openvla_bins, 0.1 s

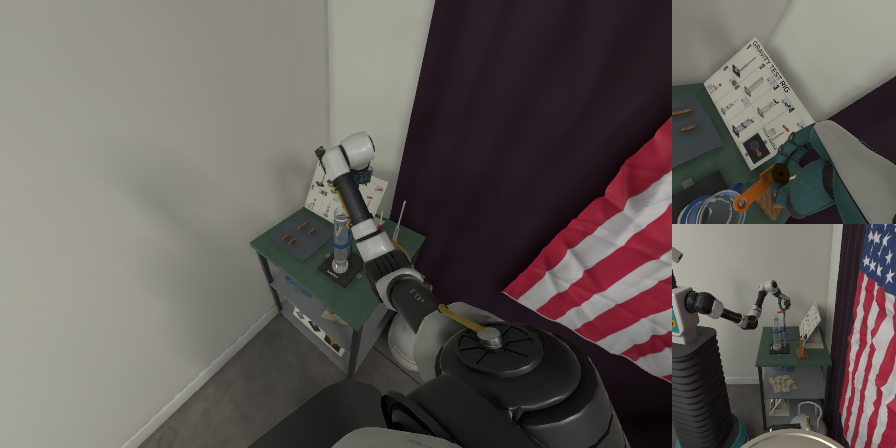R 59 -111 765, 0 74 67, 20 -66 73, 20, tips 15 29 124, 24 64 125, 7 64 125, -10 42 57, -22 41 52. Base. Head -33 42. Camera 799, 0 -74 -67

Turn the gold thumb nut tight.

128 128 128 128 157 153 13 128 128 128 128 128 128 128 128 128 128 128 128 128 128 128 128 128 128 128 128
